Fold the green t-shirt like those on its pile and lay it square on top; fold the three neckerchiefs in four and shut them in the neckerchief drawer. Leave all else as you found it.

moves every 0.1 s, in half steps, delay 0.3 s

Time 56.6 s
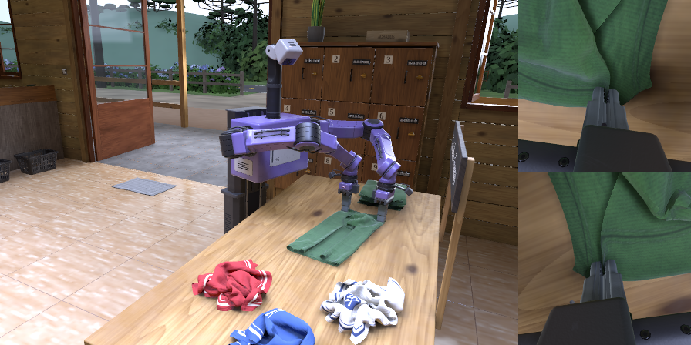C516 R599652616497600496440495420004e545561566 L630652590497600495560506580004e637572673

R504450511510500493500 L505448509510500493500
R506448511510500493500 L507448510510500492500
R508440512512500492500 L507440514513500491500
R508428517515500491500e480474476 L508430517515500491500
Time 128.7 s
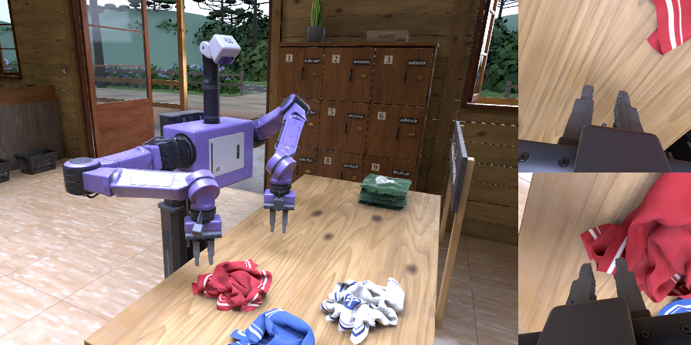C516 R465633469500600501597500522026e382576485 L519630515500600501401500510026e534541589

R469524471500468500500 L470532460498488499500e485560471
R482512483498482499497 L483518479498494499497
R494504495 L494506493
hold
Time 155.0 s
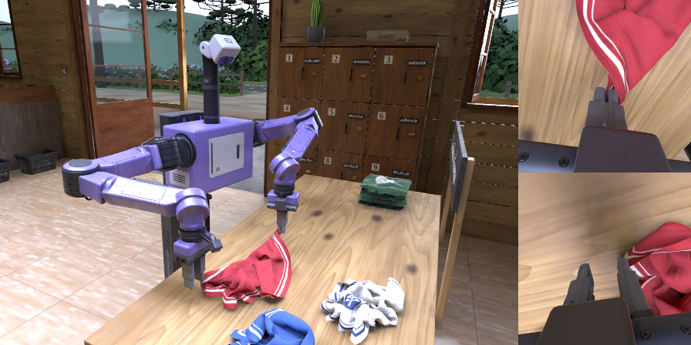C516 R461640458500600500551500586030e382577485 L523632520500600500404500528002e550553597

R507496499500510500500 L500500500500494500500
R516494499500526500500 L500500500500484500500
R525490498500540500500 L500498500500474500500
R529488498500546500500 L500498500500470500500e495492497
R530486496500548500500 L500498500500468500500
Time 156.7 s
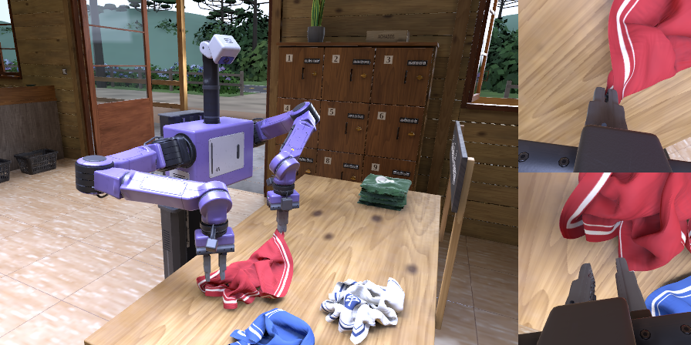C516 R476634456500600500599500516027e395572478 L523631520500600500404500471002e546547596

R529488498500550500500 L500498500500466500500
R533492500500550500500 L499498502500466500500
R535500501500550500500 L502498501500468500500e496492498
R539506500500548500500 L499498502500470500500
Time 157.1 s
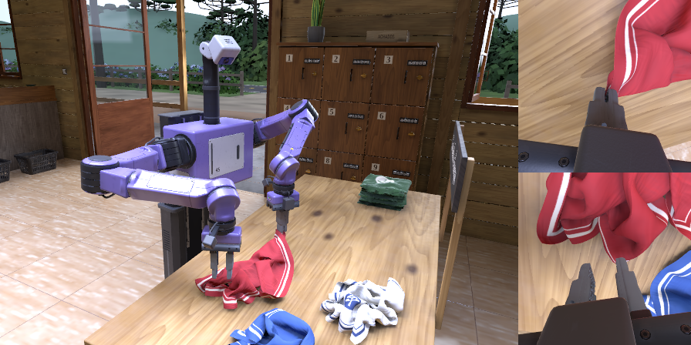C516 R481632456500600500599500488027e400571476 L523631520500600500411500454002e544545595

R541510501500548500500 L500500500500470500500
R541512501500548500500e542498491 L500500500500470500500
R540512503500548500500 L500500500500468500500
R540512503498548499500 L500498500500468500500
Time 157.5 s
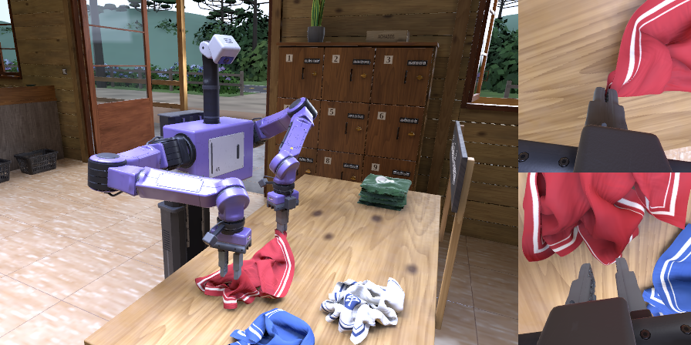C516 R486632456500600500594500465027e404569475 L523630520500600500420500440002e543543595

R542510504498548499500 L500498500500468500500
R543512502498550499500 L502498501500470500500
R543512502500550500500 L501500503500470500500
R541512501500550500500 L499500502499470502500
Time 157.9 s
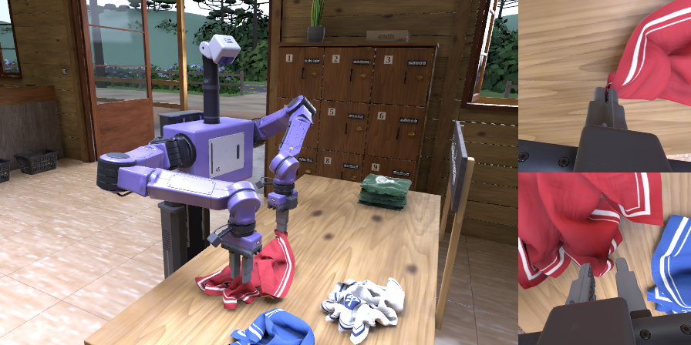C516 R493635456500600500581500441027e411569473 L522630520500600500431500427002e541542595

R541510501501548498500 L500500500500468500500e494492499
R540510503501548498500e540498499 L500498500500468500500
R540512503500548500500e542500500 L500498500500468500500
R540512503500548500500e544500500 L500498500500470500500
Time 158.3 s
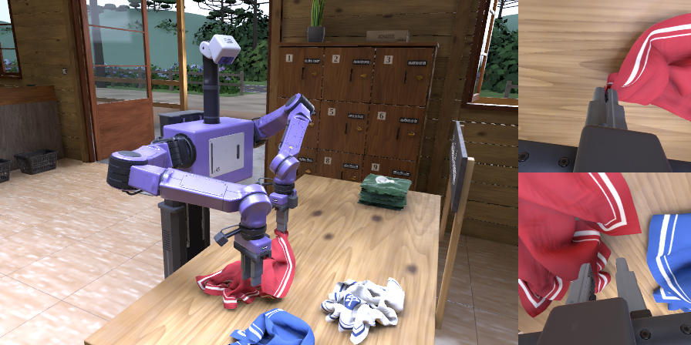C516 R500637456499600500561500421027e418567473 L523630520500600500445500417002e540540595

R542512504500548500500e543498502 L500498500500470500500
R542512504498548499500e545496503 L500498500500470500500
R541510501498548499500e542498504 L499500502500468500500
R532508502500538500500 L499500502500476500500
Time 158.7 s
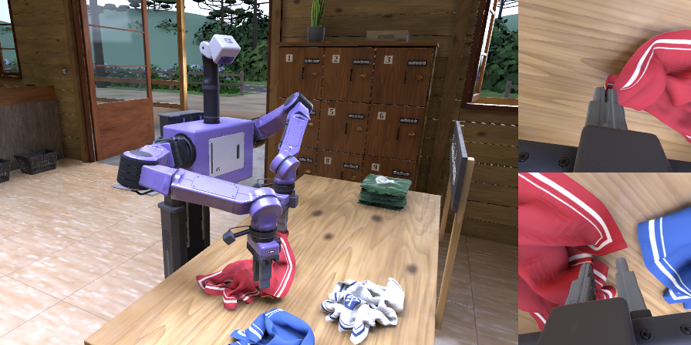C516 R507639456500600500534501406027e427567472 L523630520500600500462500407002e538538594

R520504500500524500500
hold
L500500500500498500500
hold
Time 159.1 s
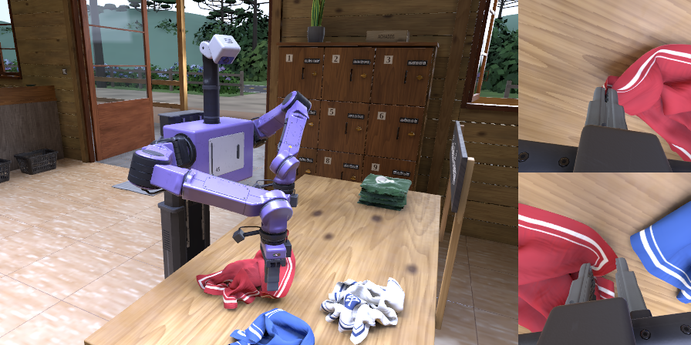C516 R513640456500600500513500401027e433566473 L523630521500600500476500403002e537537594

hold
R499500493514498502500
R496498485531498503500
R497496479543498507500
R497496477548498506503
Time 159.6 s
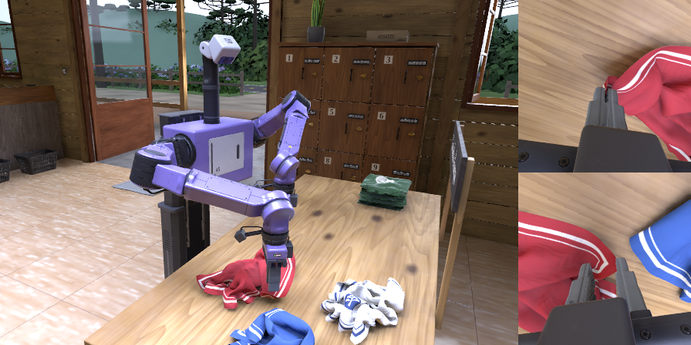C516 R513640456500600500511500401027e433566473 L523630520500600500477500403002e536537594

R498494475548498506500
R497494477548498505500
R499500482542498504500
R501510489538500504500
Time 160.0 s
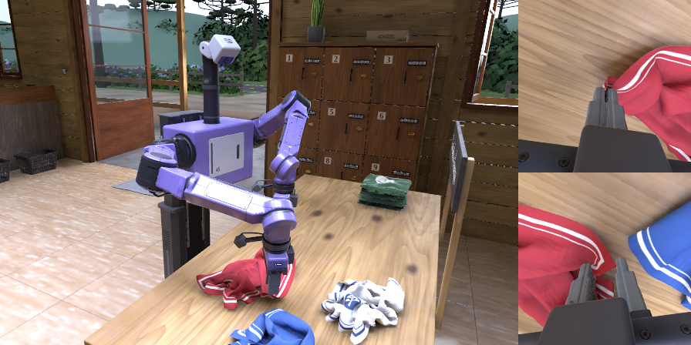C516 R512640453496597523512523403030e440570474 L523630520500600500476500403002e536537594

R501514494530500503500
R501514494522500504500
R500512496519500502500
R501514503514500502500e582548555
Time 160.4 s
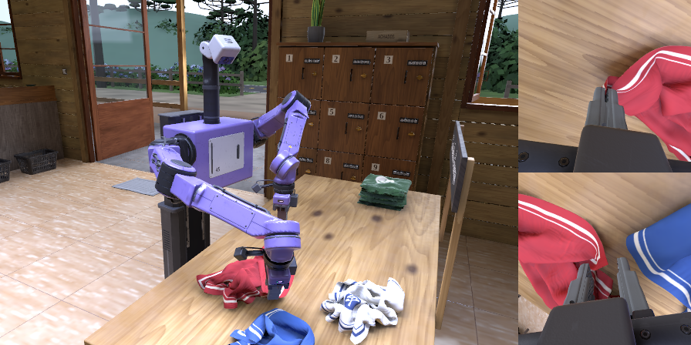C516 R512640450494589545512546412030e453577478 L523630520500600500476500403002e536537594

R499518511e524524520
R499520517e480500486
R497522521
R494524523
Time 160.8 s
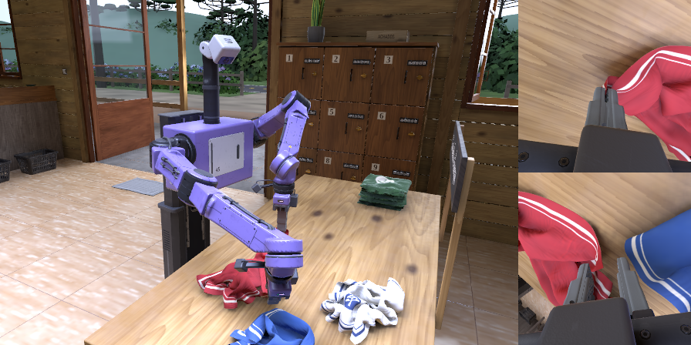C516 R512642450493584554511555417030e463583483 L523630520500600500476500403002e536537594

R495524524 L500498500
R497518521
R499512513
hold
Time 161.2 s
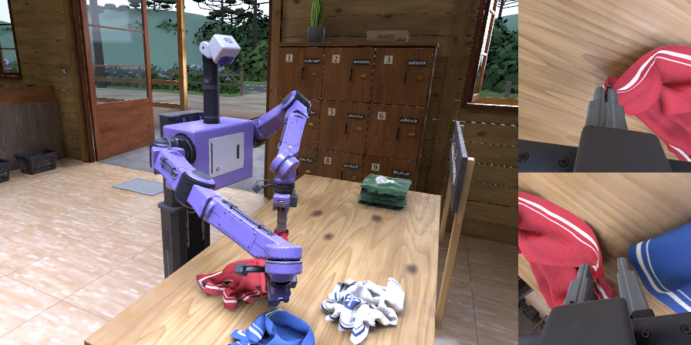C516 R512646453492583555511556418030e458582481 L522630520500600500476500403002e537537594

hold
hold
hold
R498496504500500500484
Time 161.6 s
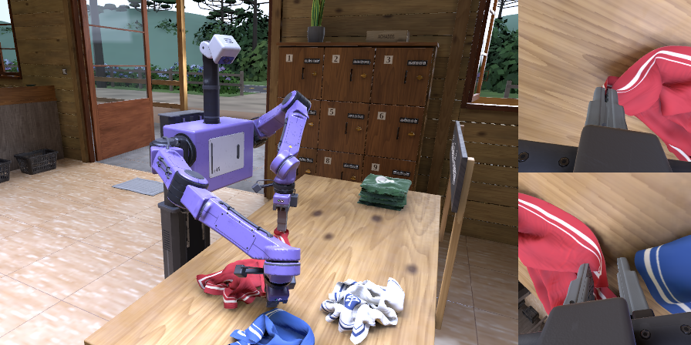C516 R511648455493583555511556418030e455582479 L523630520500600500476500403002e536537594

R498494508500500500470
R498494508
R498496508
R500496504
hold
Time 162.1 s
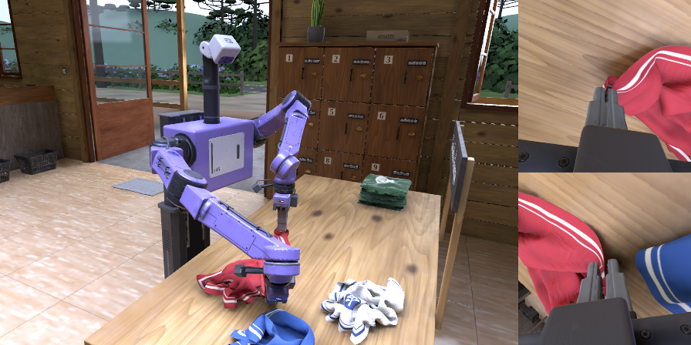C516 R511648456493583555511556418002e453581478 L523630520500600500476500403002e536537594

hold
hold
R501484507492496498500 L506490507500492500500
R501466512486490496500 L511478514500484500500
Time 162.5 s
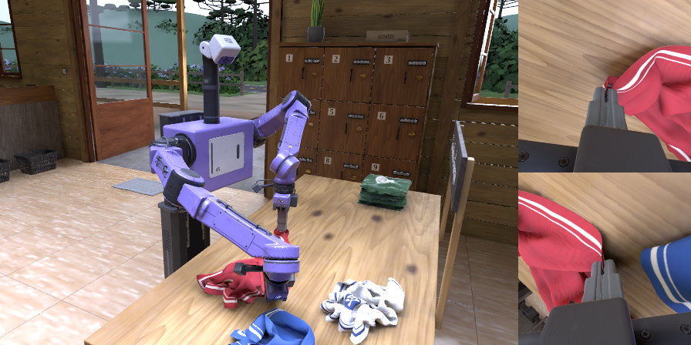C516 R511647457493583555511556418002e453580478 L523630520500600500476500403002e536537594

R501452516478486494500 L518468519500478500500
R502446521477486494500 L518466524500478500500
R502446521477486494500 L518466524500478500500
R502446519477484494500 L519466522500478500500
R503446517477484494500 L519466520500476500500
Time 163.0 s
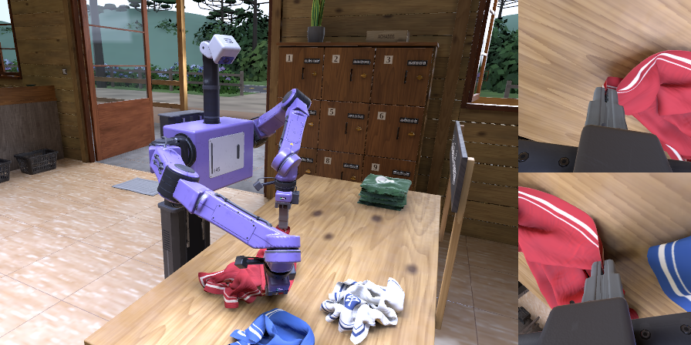C516 R511644458492586550515550415002e448575476 L524627522500600500483500401002e537535596

R504444520477484494500 L520464523500476500500
R509436528478482494500 L527456532500476500500e506470540
R517426541481480493500e483464503 L535446545500474500500e509466553
R521420549484476492500 L541440554502474501500e510462564
